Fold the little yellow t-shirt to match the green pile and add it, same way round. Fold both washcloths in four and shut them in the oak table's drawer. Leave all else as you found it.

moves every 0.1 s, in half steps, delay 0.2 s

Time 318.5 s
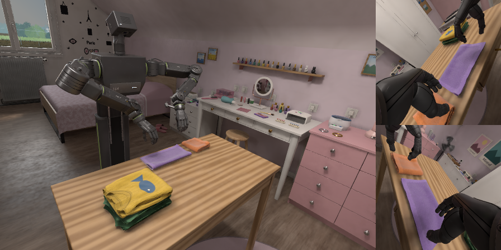C522 R466620486504600498596496473040t513513604i518566606m504565605r489566602l477568592e395538447 L502617525503600492471509595035t513485604i517437605m503437605r490437602l477436591e520543615

R568502529501456502500e565470534 L537492529495484497500
R568504531501454502500e572464543 L539492531495484497500
R570508529501454502500e584458558 L542492532495482497500
R569512527501454502500 L544492532495482495500
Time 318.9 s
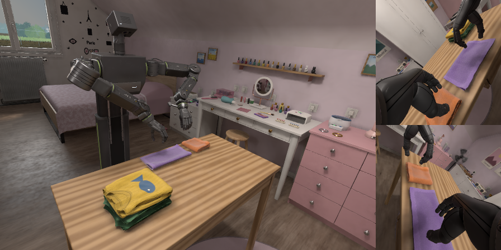C522 R477620490502600499600498495040t513513604i518566606m504565605r489566602l477568592e404534452 L508616529504599489464512593035t513484604i517437605m503437605r490437602l477436591e518543622

R569514525499454502500 L544492532493482496500
R564516524499454502500 L543492530493482496500
R562514523500456500500 L540492526495484497500
R553512521499460498500e567492579 L533494524495486497500
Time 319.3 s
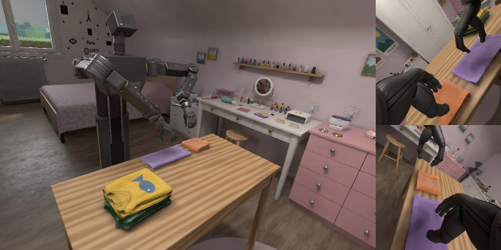C522 R488622495500600500598500521040t513513604i518566606m504565605r489566602l477568592e418528461 L516615534507599487456515588035t513484604i517437605m503437605r490437602l477436591e514543628

R540510516500468500500e545512552 L526496518497488497500
R526512512499472502500 L521496515497488497500
R521516509499474504500 L518496514497490497500
R521520509499472502500 L520496513495488497500
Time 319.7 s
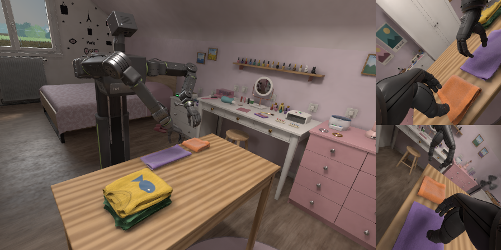C522 R498624498501600500591500542040t513513604i518566606m504565605r489566602l477568592e429525474 L522614538510598484449518584035t513485604i517437605m503437605r490437602l477436591e512542633

R523522510499472502500e516550514 L521498515495488497500
R523526510498476501500 L520498513495488497500
R519528509498482501500 L518498512497488497500
R517532508498488501500 L515498510498488499500
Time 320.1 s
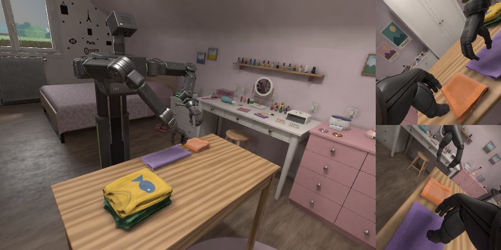C522 R501627500498600499583502556040t513513604i518566606m504565605r489566602l477568592e433530477 L525613540512598483444521580035t513485604i517437605m503437605r490437602l477436591e510542634

R512532507498490501500 L511498510498490499500
R510532508500492500500e505550511 L508498508498490499500
R507530504500492500500e505550509 L508498506497492497500
R505528503500494500500e502548506 L507498504499492498500
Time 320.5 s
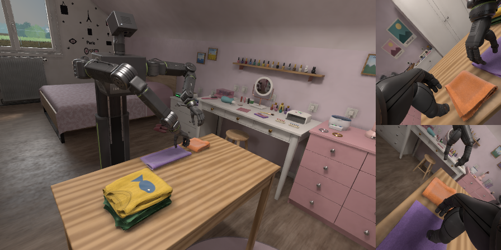C522 R505632501498600498578503563040t513513604i518566606m504565605r489566602l477568592e435538480 L529613542514597482439523576035t513485604i517437605m503437605r490437602l477436591e510542635

R502522501498494501500e500536506 L505498503499494498500
Re501526504
hold
hold
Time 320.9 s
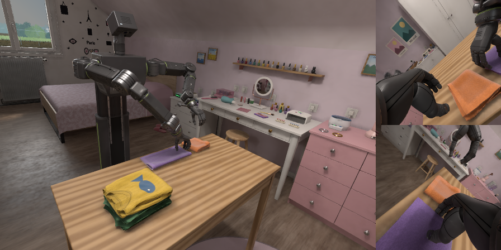C522 R506637501497600498575504566040t513513604i518566606m504565605r489566602l477568592e435545481 L530613543516597482436524573035t513484604i517437605m503437605r490437602l477436591e510542635

hold
hold
R501500504
R504502507
R504504507
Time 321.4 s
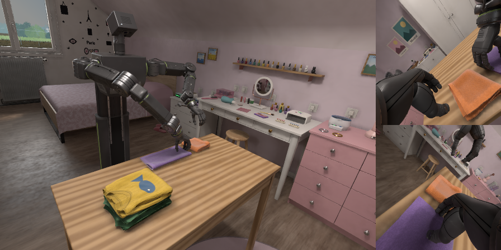C522 R506638502497600497575504566040t513513604i518566606m504565605r489566602l477568592e435546481 L530613543516597482436524573035t513484604i517437605m503437605r490437602l477436591e509542635

R503504505
R501506504
R501508502498500501500e497518503
R498510501
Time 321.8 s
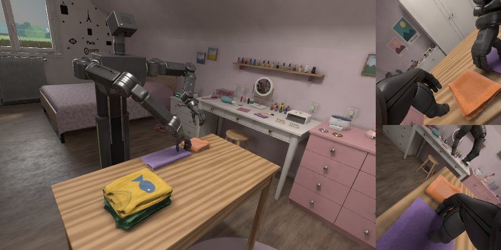C522 R507639502497600497575504566040t513513604i518566606m504565605r489566602l477568592e435547482 L530613543516597482436524573035t513484604i517437605m503437605r490437602l477436591e509542635

R498510501
R496508499
Rm500501500
hold
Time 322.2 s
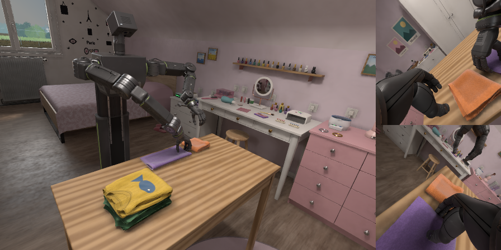C522 R508640503497600496575505566040t513513604i518566606m504565605r489566602l477568592e435549482 L530613543516597482436524573035t513485604i517437605m503437605r490437602l477436591e509542635

Ri500500499
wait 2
R495504497t500505500i500495500m500496500r500495500l500495500
R493502496
R490502494502500499500m500496500r500495500l500495500e491510488
R490502492t500504500i500496500m500496500r500494500l500495500e488512485
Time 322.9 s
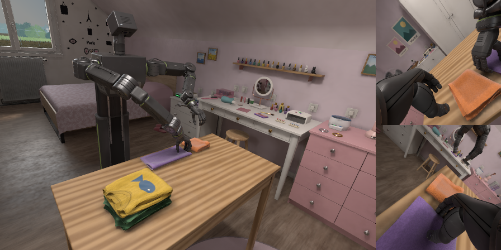C522 R507640503497600496575505566040t513513604i518565605m504565605r489565602l477567592e435550482 L530613543516597482436524573035t513485604i517437605m503437605r490437602l477436591e510542635

R490502492503500497500t500504500i500496500m500496500r500494500l500495500e487514481
R490502492t500504500m500496500r500494500l500495500e487512483
R488502495i500496500m500496500r500494500l500495500e487512483
R491502496503500497500t499503500i500496500m500496500r500494500l500495500
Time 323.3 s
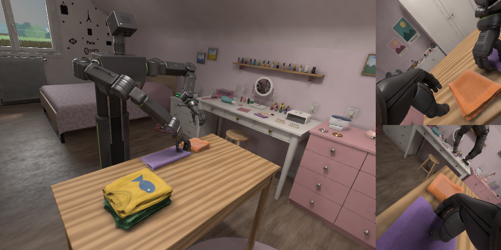C522 R507640502497600497575505566029t513518604i517560605m504559605r489558602l477560592e434550480 L530613543516597482436524573035t513484604i517437605m503437605r490437602l477436591e510542635

R491502496t499503500m500496500r500494500l500495500
R493502496503500497500i500496500m500496500r500494500l500495500
R493502496t500503500i500496500m500496500r500494500l500495500
R493502496501500498500i500496500m500496500r500494499l500495500e489514489
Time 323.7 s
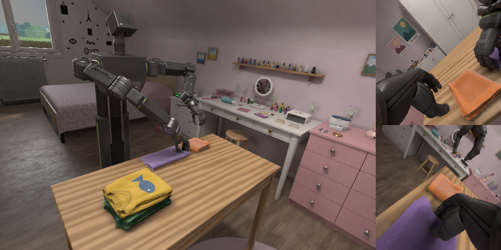C522 R506640501498600498575503566020t513522604i517555605m504555605r489551603l477554592e432551477 L530613543516597482436524573035t513485604i517437605m503437605r490437602l477436591e510542635

R495502497501500498500t500503501i500495500m500496500r500493499l500495500
Rt500503501i500495500m500495500r501493499l500495500
R496504499501500498500t500504501i500494500m500495500l500495500
Rt500506500i500493500m500494500r501495500l500495500
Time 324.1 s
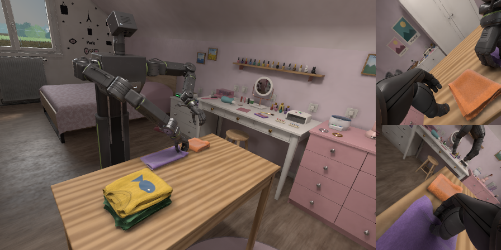C522 R505640500499600499575502566015t513525604i517553606m504551605r489545602l477548592e430552476 L530613543516597482436524573035t513485604i517437605m503437605r490437602l477436591e510542635

Rt500508499i500492499m500494499l501495500
Rt500503499i500491499m500493499
Ri500494499m500492499
Ri500495498m500492498
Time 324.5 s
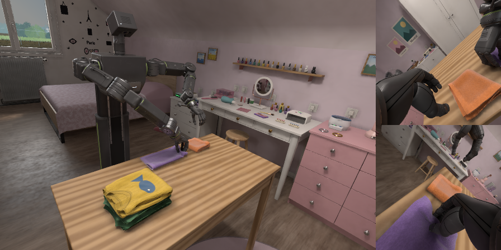C522 R505640501500600499575501566011t513525606i518550607m503548607r489541603l476542592e430552475 L530613543516597482436524573035t513484604i517437605m503437605r490437602l477436591e510542635

Rt500506499i499494498m500496498l500499500
Rt500513497i499490497m500496497
Rt501519495i499487496m501494497
Rt502523493i499485495m501493496
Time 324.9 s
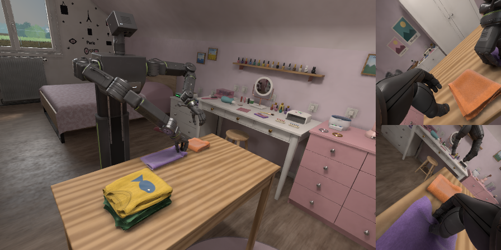C522 R505640501500600499575501566010t513523605i518548607m503545607r490539603l477540592e430552475 L530613543516597482436524573035t513485604i517437605m503437605r490437602l477436591e510542635

R495502497
R493496498m500492496
R491488496e492498488
R491480496i498485494
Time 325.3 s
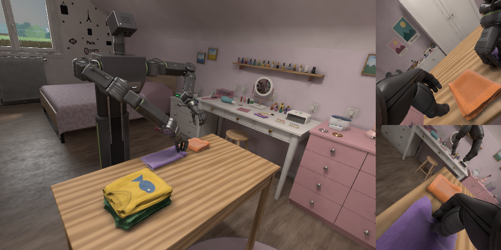C522 R505640500500600499575501566007t513527605i519547607m504546607r490539603l477540592e430552475 L530613543516597482436524573035t513485604i517437605m503437605r490437602l477436591e510542635

R490472494t503520493
R490468494
R491468496i497487495e491486484
R491472496
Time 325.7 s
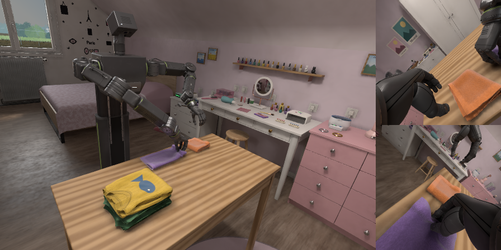C522 R504638500500600499575501566005t512528605i519545606m503545606r490539603l477540592e429551473 L530613543516597482436524573035t513485604i517437605m503437605r490437602l477436591e509542635

R493478498
hold
hold
hold
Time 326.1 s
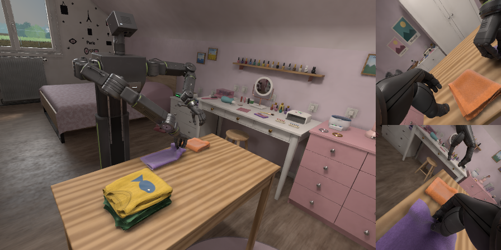C522 R503633499500600499575500566005t511528605i517546607m503545606r490539603l477540592e427548470 L530613543516597482436524573035t513485604i517437605m503437605r490437602l477436591e509542635

hold
R492490494501500498500
R487482489503500497500
R479472483505500495500
R473468478507500494500
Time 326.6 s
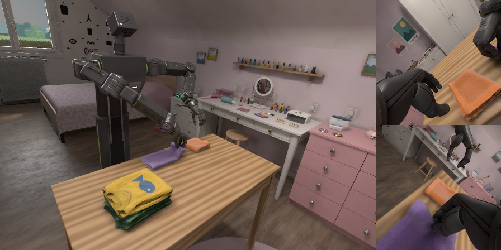C522 R503632499500600500575500566005t511528605i516546606m503545606r490539603l477540592e427547470 L530613543516597482436524573035t513485604i517437605m503437605r490437602l477436591e509542635

R468464475506500492500
R466466472506500492500
R463468469508500492500
R460472465510500491500
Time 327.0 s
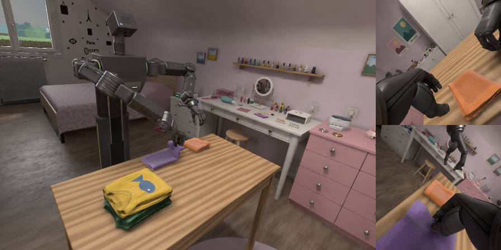C522 R500628496503600502575496566005t511528605i516546607m503545606r490539603l477540592e422544464 L530613543516597482436524573035t513485604i517437605m503437605r490437602l477436591e509542635

R455476463511500489500
R450480460511500489500
R449482458511500487500
R447488456513500486500
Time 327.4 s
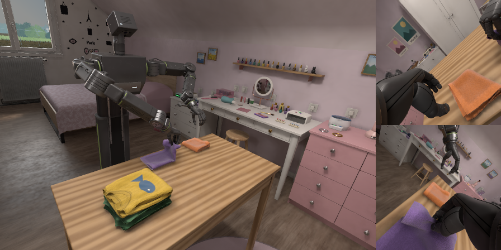C522 R494624491508599507575489566005t511528605i516546607m503545607r490539603l477540592e413543457 L530613543516597482436524573035t513485604i517437605m503437605r490437602l477436591e509542636

R449496456513500486500
R449506456513500486500
R449516458513498486500
R452522459513500486500
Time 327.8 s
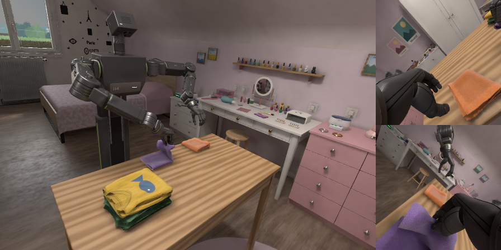C522 R487621484516598513574480565005t510529605i516546607m503546607r490540603l477540592e401547450 L530613543516597482436524573035t513484604i517437605m503437605r490437602l477436591e509542636

R454526461513500486500
R457530462511500487500
R460532465511500489500
R463534469510500489500
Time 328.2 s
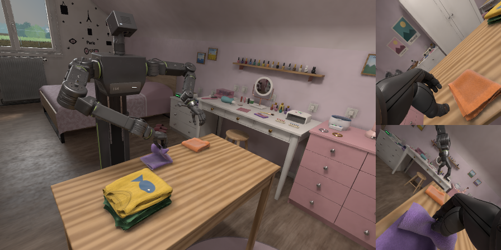C522 R480624478523595520571470563005t510529605i516546607m503546607r490540603l477540592e389556448 L530613543516597482436524573035t513485604i517437605m503437605r490437602l477436591e509542636

R468536473508500492500
R471536477506500492500
R476534482506500492500
R479530483
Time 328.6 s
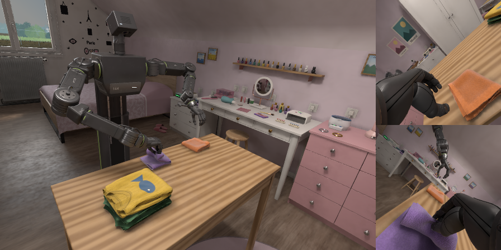C522 R474629473528593525569463562005t510529605i516546607m503546607r490540603l477540592e382564448 L530613543516597482436524573035t513484604i517437605m503437605r490437602l477436591e509542636

R485520490503500495500
hold
hold
hold
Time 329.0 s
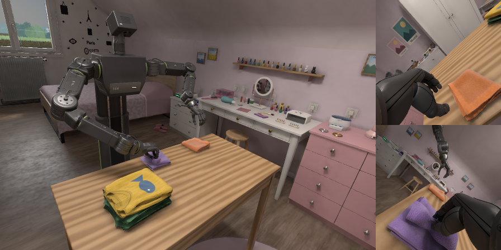C522 R471634470531591527568459561004t510529605i516546607m503546607r490540603l477540592e379569450 L530613543516597482436524573035t513484604i517437605m503437605r490437602l477436591e509542636

hold
hold
hold
R500500500
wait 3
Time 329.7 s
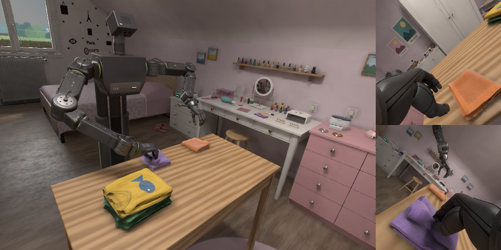C522 R471635470532591527568458560004t510529605i516546607m503546607r489540603l477540592e379570450 L530613543516597482436524573035t513485604i517437605m503437605r490437602l477436591e509542635

R498498501499500502500
R498500501495500505500t503512496i501493497m501498497r499504500l499504501
R496500499492500508500t503498499i502507500m501509499r499513500l498513501
R496500499490500511500t502489500i501514499m501511499r500518499l499524500
R495498497489500513500t502487500i500515499m500514499l500518500
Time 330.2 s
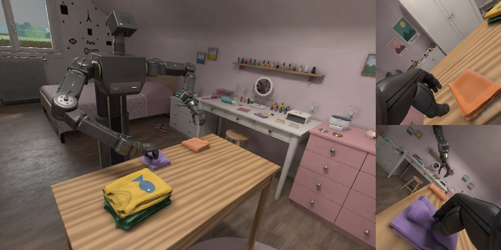C522 R471635470530592526568460561005t511529604i517547607m503547606r489542603l477541592e379569450 L530613543516597482436524573035t513485604i517437605m503437605r490437602l477436591e509542635

R495498497487500514500t501488500i499512498r501507499l501510499
R493498496486500516500t500495500i500505499r500507499l501505499
R490498494486500516500t500499500m500502500l501503499
R488498493486500516500i500499500r500504500
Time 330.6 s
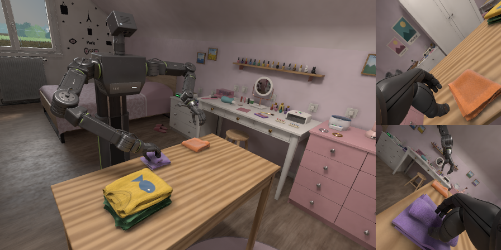C522 R470635469524595521571469563032t513517604i517562605m503561605r489558602l476561592e381565449 L530613543516597482436524573035t513485604i517437605m503437605r490437602l477436591e509542635

R485498492486500516500
R485500490484500517500
R484500488484500517500
R484500486487500514500
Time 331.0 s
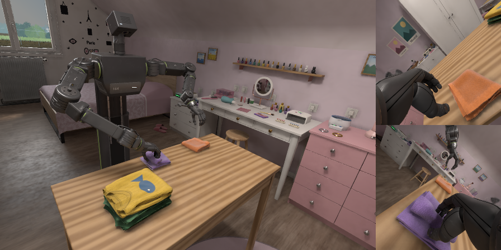C522 R468635468515598513573480565033t513517604i518562605m503562605r489562602l477564592e383559447 L530613543516597482436524573035t513485604i517437605m503437605r490437602l477436591e509542636

R481498484490500511500
R481498482494500508500
R478498481493500506500
R478500479495500505500
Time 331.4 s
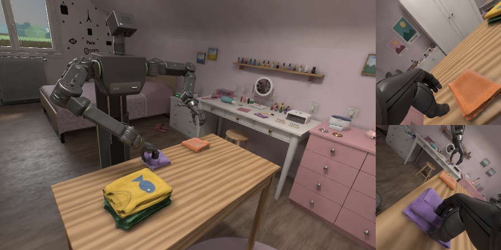C522 R466636466507600506574490566033t513517604i517562605m503562605r489562602l477564592e386553446 L530613543516597482436524573035t513485604i517437605m503437605r490437602l477436591e509542636

R476500480495500505500
R473500478495500505500
R473498478495500505500
R473500478
